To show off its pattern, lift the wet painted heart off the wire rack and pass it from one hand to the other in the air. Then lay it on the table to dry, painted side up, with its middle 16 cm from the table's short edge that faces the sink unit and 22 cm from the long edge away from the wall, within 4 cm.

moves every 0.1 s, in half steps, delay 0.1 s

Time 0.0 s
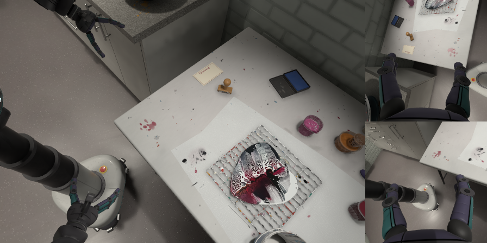C563 R454631270500561579592530477083t500450596i508549597m492549597e417565224 L454613369570571488444543429083t500550596i508451597m492451597e410537346

hold
L503500499
L513504498505506499500
L528512496513516498500
L548520489519526495500e536522503
L566532479524536491500e546532504
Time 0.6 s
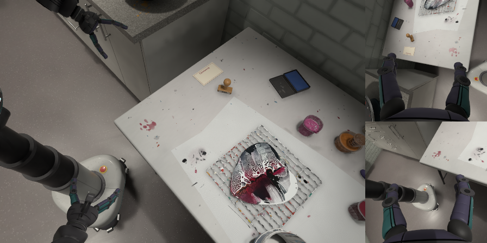C563 R454631270500561579592530477083t500450596i508549597m492549597e417565224 L457614369569571488441547434083t500550596i508451597m492451597e412538346

L580544466528544489500e558546504
L591558449530550485500e563558503
L595570433528552480500e566570502
L593580418524552475500e566584502
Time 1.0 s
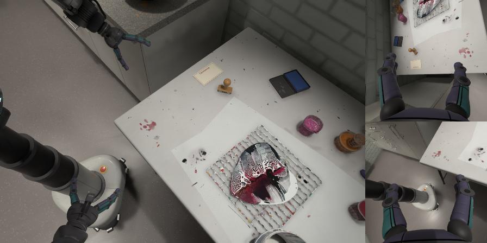C563 R454631270499561579592530477083t500450596i508549597m492549597e417565224 L473624362570568480430562465083t500550596i508451597m492451597e424548347

L584586408519548472500e559592502
L573588404517540468500e551600504
L559584407513530466500e540604503
L549580417509520468500e529604506
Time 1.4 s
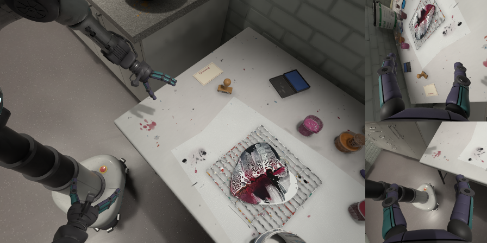C563 R454631270499561579592530477083t500450596i508549597m492549597e417565224 L491641342573558464438578499083t500550596i508451597m492451597e436567347

L540574433508512470500e517600503
L529564452508504475500e510592503
L521556468508496479500e501582503
L515546483508492482500e496570502
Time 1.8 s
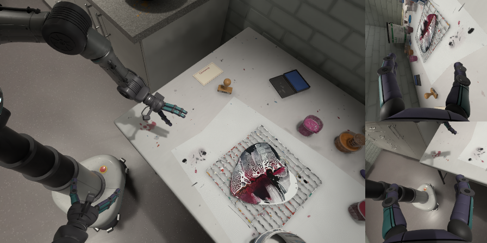C563 R454631270500561579592530477083t500450596i508549597m492549597e417565224 L500657328581544460456589510083t500550596i508451597m492451597e441588348

L510536494508492486500e494556506
L505526499507492492500e494538506
L502514501
hold
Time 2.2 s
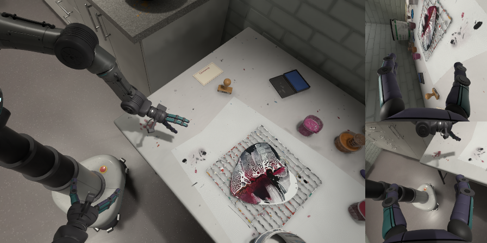C563 R454631270499561579592530477083t500450596i508549597m492549597e417565224 L503665325587538468464593512083t500550596i508451597m492451597e440601349

L500500500
hold
L500500500
hold
R500504500497500498500
R503516495491500495500
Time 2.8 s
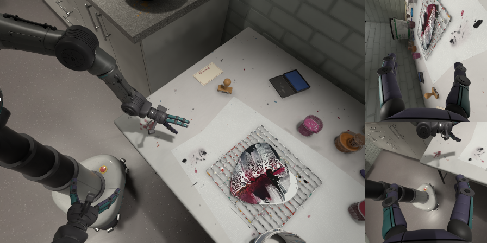C563 R454631270499561579592530477083t500450596i508549597m492549597e417565224 L503666326587538468465593513083t500550596i508451597m492451597e440602349

R508534491482500492500
R512552484473500486500e513516505
R518566478465500477500e515520506
R523576472459498471500e519524511
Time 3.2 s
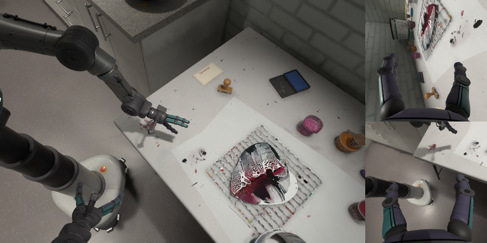C563 R456638268503570571594522474083t500450596i508549597m492549597e419567225 L503666326587538468465593513083t500550596i508451597m492451597e440601349

R529580471454494464500e523526516
R534578469452492455500e525532517
R539570474453488449500e523536516
R541560482456484444500e524540521
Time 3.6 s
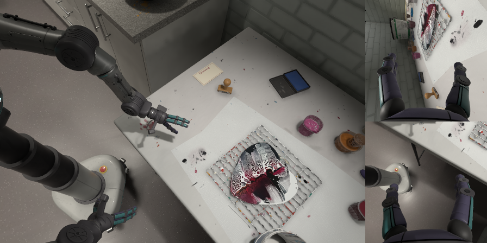C563 R462654262522586546596488476083t500450596i508549597m492549597e424572228 L503666326587538468465593513083t500550596i508451597m492451597e440601349

R543546495462480438500e523542523
R541530510469478435500e520544521
R534518525477476433500e517548519
R526504539486476434500e516548524
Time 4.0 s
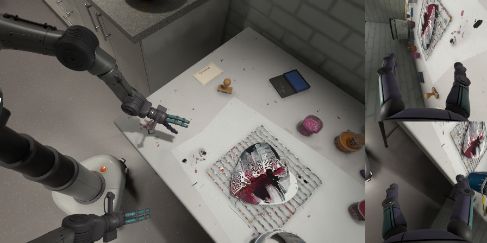C563 R472665260554580527583444498083t500450596i508549597m492549597e428581232 L503666326587538468465593513083t500550596i508451597m492451597e440601349

R515492549494476436500
R503484553501478440500
R493480551507482446500e506540517
R487478546511484453500e504534516
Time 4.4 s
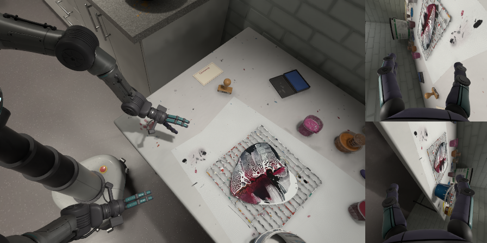C563 R476664270579550535548414514083t500450596i508549597m492549597e431591236 L503666326587538468465593513083t500550596i508451597m492451597e440601349

R483478541511486462500e502528513
R484480530510490471500e501522510
R488484521509494480500e500516507
R491492511506496490500e499510502
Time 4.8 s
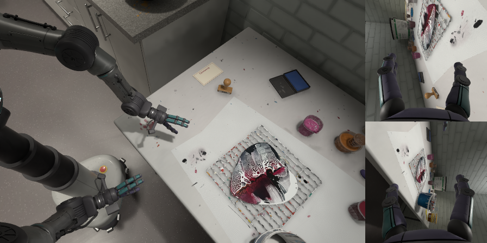C563 R473659279586523546520403511083t500450596i508549597m492549597e431597239 L503666326587538468465593513083t500550596i508451597m492451597e440601349

Re501502503
R500498500501500498500
R500498500
hold
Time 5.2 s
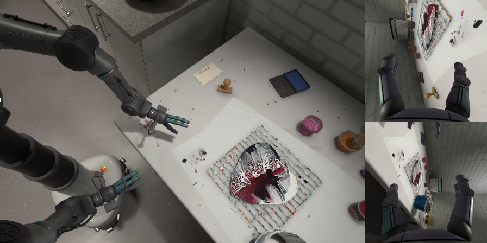C563 R472658280586517548515402508083t500450596i508549597m492549597e432599240 L503666326587538468465593513083t500550596i508451597m492451597e440601349

hold
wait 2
Re501500498 Le502498501
L500498500
R500498500e500500496 Le503496502
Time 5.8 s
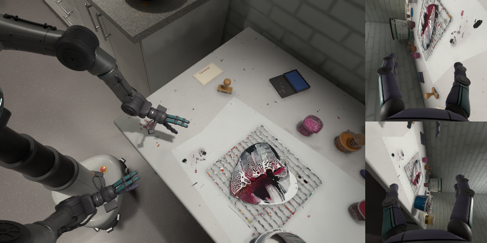C563 R472658280586517548515401508083t500450596i508549597m492549597e432599240 L503666326587538468465593513083t500550596i508451597m492451597e440601349

Re500500493
Re500502493 Le503498502
hold
Re499502495 Le503498502
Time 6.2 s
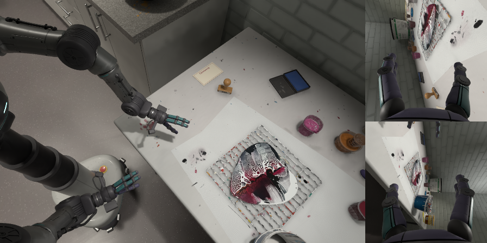C563 R472658280586517548515402508083t500450596i508549597m492549597e432599238 L503666326587538468464593513083t500550596i508451597m492451597e440601349

Re498502492 Le502500504
Re498502492 Le502498504
R500496500e497500494 L500496500e501498503
Re495502492 Le499500502
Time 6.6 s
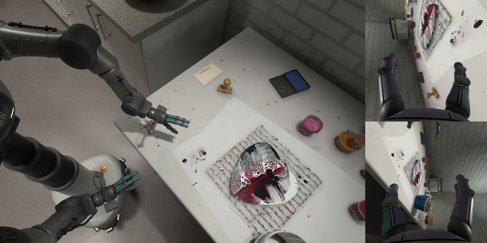C563 R472658280586517548515402508083t500450596i508549597m492549597e431600237 L503666326587538468465593513083t500550596i508451597m492451597e441601350

Re493504491 Le498500503
Re492504490 Le498502503
Re492504490 Le496502502
Re491504492 Le495502501
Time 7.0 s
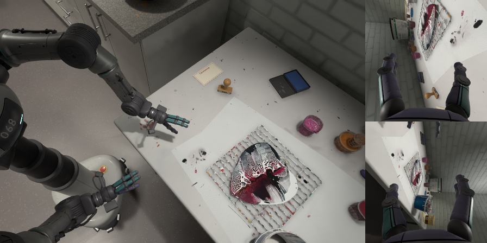C563 R472658280586517548515401508083t500450596i508549597m492549597e430600235 L503666326587538468465593513083t500550596i508451597m492451597e441601350

Re490504494 Le494504503
Re488504493 Le492504505
Re485504494 Le491504504
Re485506494 Le489506503
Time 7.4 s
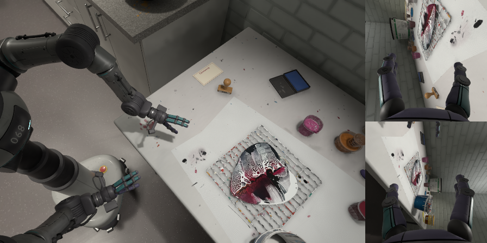C563 R472658280586517548515402508083t500450596i508549597m492549597e428601234 L503666326587538468464593512083t500550596i508451597m492451597e439602351

Re482506494 Le489506503
Re482506494 Le487506502
Re480506495 Le487508502
Re480508495 Le486510504
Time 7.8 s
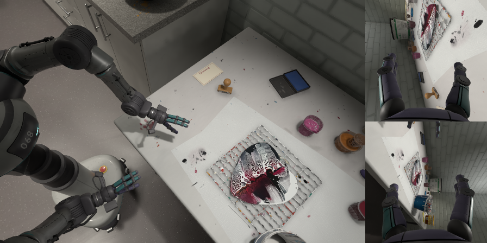C563 R472658280586517548515402508083t500450596i508549597m492549597e424603233 L503666326587538468465593513083t500550596i508451597m492451597e437603352

Re478508494 Le486510504
Re477508496 Le485510502
Re476510497 Le484512504
Re474510496 Le484514504
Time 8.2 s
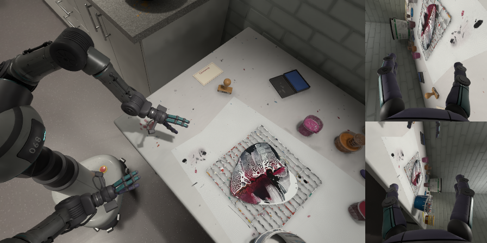C563 R472658280586517548515401508083t500450596i508549597m492549597e420604232 L503666326587538468465593513083t500550596i508451597m492451597e434606352

Re474512496 Le482514503
Re473514498 Le482516503
Re472514497 Le482516503
Re472516500 Le482518503
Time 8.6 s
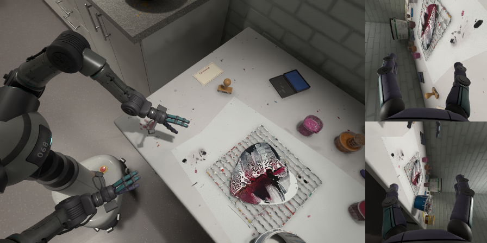C563 R472658280586517548515401508083t500450596i508549597m492549597e414607231 L503666326587538468465593513083t500550596i508451597m492451597e430609353

Re472516500 Le482518503
Re472518500 Le482520503
Re472520500 Le482520503
Re472520500 Le482522503
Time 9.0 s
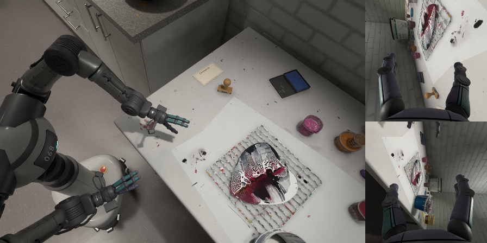C563 R472658280586517548515402508083t500450596i508549597m492549597e408610231 L503666326587538468464593513083t500550596i508451597m492451597e426613354

R500500500e472522500 Le482522503
Re476520502 Le485522502
Re480518502 L500500500e487518502
Re484514500 Le490516501
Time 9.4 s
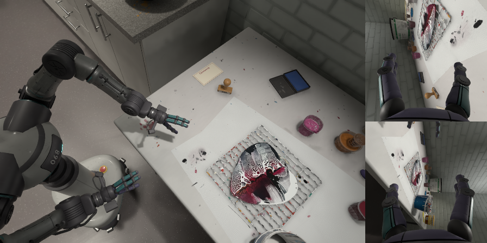C563 R472658280586517548515402508083t500450596i508549597m492549597e403615231 L503666326587538468464593513083t500550596i508451597m492451597e423617354

Re486514501 Le492514502
Re488512500 Le492512502
Re490512501 Le493510500
R500502500
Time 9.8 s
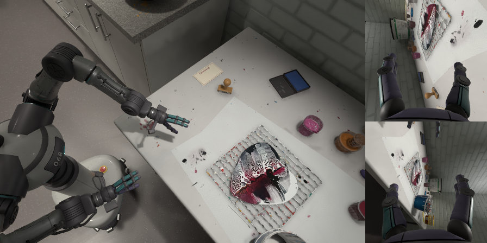C563 R472658280586517548515401508083t500450596i508549597m492549597e399618231 L503666326587538468465593512083t500550596i508451597m492451597e421620355

Re495508501 L500502500e497508501
Le497506501
hold
hold
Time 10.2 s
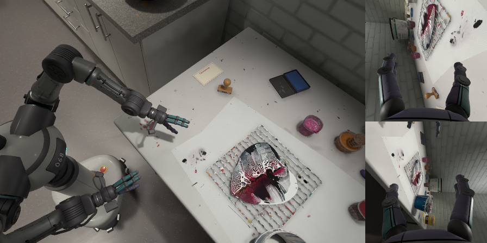C563 R472658280586517548515401508083t500450596i508549597m492549597e398619232 L503666326587538468464593513083t500550596i508451597m492451597e420622355

hold
hold
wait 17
L522514494500498496500
L545530487498496492500
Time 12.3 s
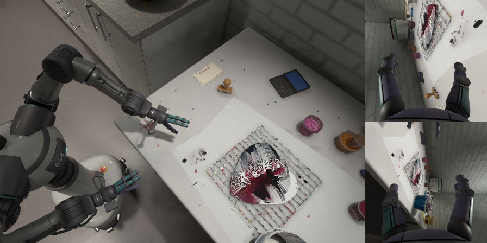C563 R472658280586517548515401508083t500450596i508549597m492549597e398619232 L503666326587537468465593512083t500550596i508451597m492451597e420622355

R500500500 L557538482496496491500
L557536482497496489500
L556536484497494489500
L556538484497494489500
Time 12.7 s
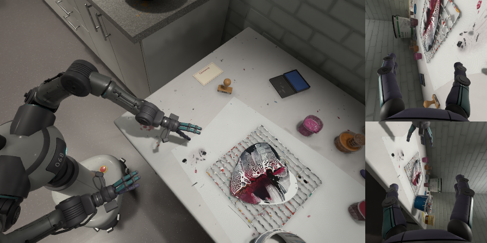C563 R472658280586517548515401508083t500450596i508549597m492549597e398619232 L515674322591530471471595510083t500550596i508451597m492451597e429632350

L555536486496496491500
L552534487496496491500
L541532489499496490500
L528528491499498490500
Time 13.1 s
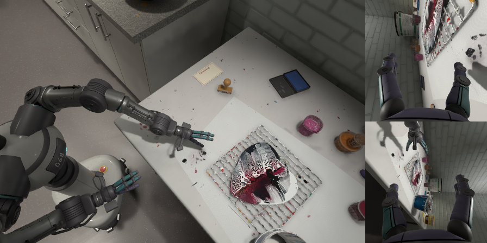C563 R472658280586517548515401508083t500450596i508549597m492549597e398619232 L527681319594523473478597506083t500550596i508451597m492451597e437647344

L515522495
L508518498498500496500
L503516499
L500514500
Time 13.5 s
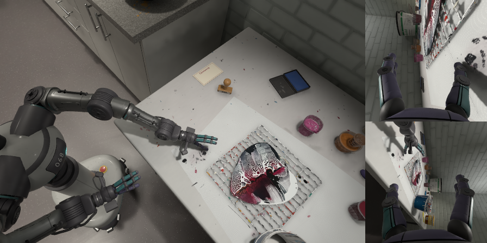C563 R472658280586517548515401508083t500450596i508549597m492549597e398619232 L530686318595519473482598505083t500550596i508451597m492451597e439657343

hold
Lt500504498
Lt500506498
Lt500507497
L499502502t500508497
L491504507t500509496
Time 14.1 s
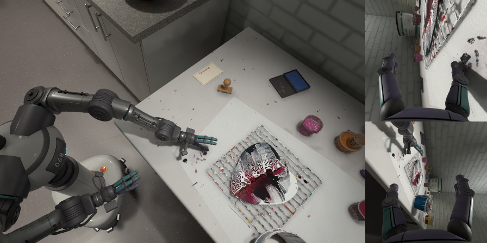C563 R472658280586517548515401508083t500450596i508549597m492549597e398619232 L530687318595519473482598505083t500546598i508451597m492451597e439658343

L480502514502502501500
L468502523502504504500t500511495
L460502528501504505500t500512495
L455502529501506505500t500512494
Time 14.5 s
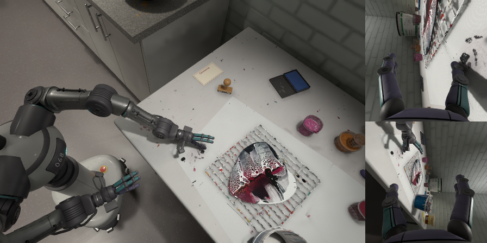C563 R472658280586517548515401508083t500450596i508549597m492549597e398619232 L526687320594519472482598506083t500545598i508451597m492451597e439652345

L452502530503506506500t500513494
L455504529501506505500t500514493
L459504527501504505500t500514493
L468504518t500515492
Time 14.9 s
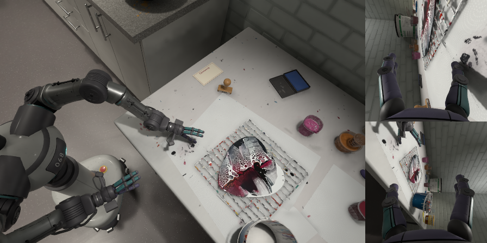C563 R472658280586517548515401508083t500450596i508549597m492549597e398619232 L517687326592522469479598507083t500546598i508451597m492451597e436643352

L478502513
L488502509t500516491
L494500506t500516491
L499492502502500504500t500516491
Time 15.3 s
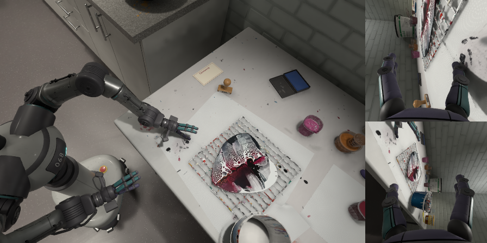C563 R472658280586517548515401508083t500450596i508549597m492549597e398619232 L513687329592523468478597508083t500547597i508451597m492451597e434640355

L501482498501500505500
L505474496501500505500
L506468497501500505500
L504476498502500504500t500496503
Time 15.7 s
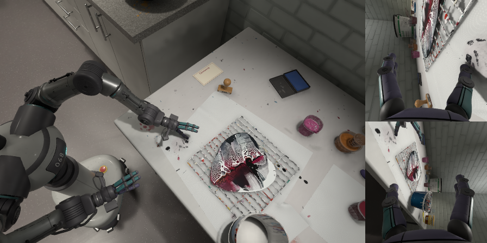C563 R472658280586517548515401508083t500450596i508549597m492549597e398619232 L514684329591526468476597508083t500560590i508451597m492451597e433638355

L501490498t500490506
Lt500489507
Lt500492504
L503500499
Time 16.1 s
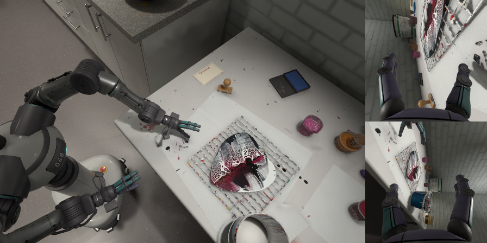C563 R472658280586517548515401508083t500450596i508549597m492549597e398619232 L514681328591528469474596510083t500554594i508451597m492451597e432636355

L525498489
L548494477500502500500
L559494470
L559494470
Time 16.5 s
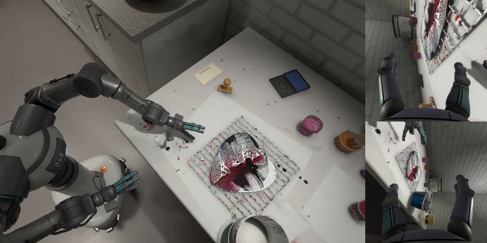C563 R472658280586517548515401508083t500450596i508549597m492549597e398619232 L519680326591528468474596510083t500550596i508451597m492451597e434640353

L553498473499498497500
L543506479499496495500
L528516484498494492500
L516520489496494491500
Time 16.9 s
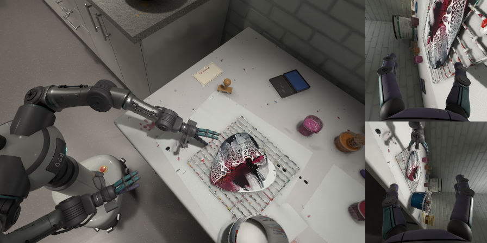C563 R472658280586517548515401508083t500450596i508549597m492549597e398619232 L531680320591526469475597509083t500550596i508451597m492451597e440655348

L507518492498496492500
L501516498
hold
hold
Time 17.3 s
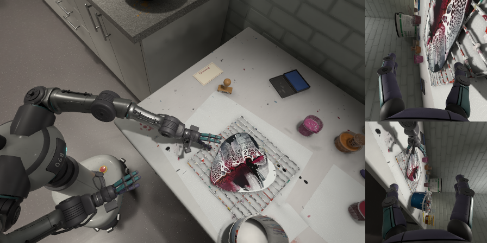C563 R472658280586517548515401508083t500450596i508549597m492549597e398619232 L533684318593521471480598507083t500550596i508451597m492451597e440662344

L500500500
hold
hold
L497502501
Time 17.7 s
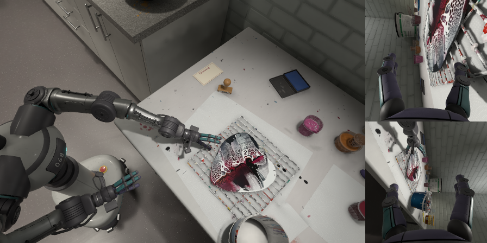C563 R472658280586517548515401508083t500450596i508549597m492549597e398619232 L533685318593521471480598507083t500550596i508451597m492451597e440662344

L494506503499500502500
L489506510502506508500
L486506515505514515500
L481506517508520518500
